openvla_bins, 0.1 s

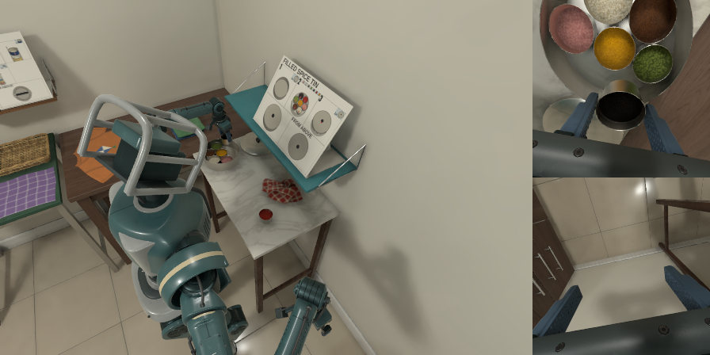R 135 396 830, 13 60 79, -51 -64 57, 110. L -216 -219 1509, 10 59 80, -66 -57 50, 60. Base. Camera 1084, 1 -67 -74

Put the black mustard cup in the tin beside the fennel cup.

128 128 128 128 128 128 255 129 131 131 128 128 128 129 128 128 128
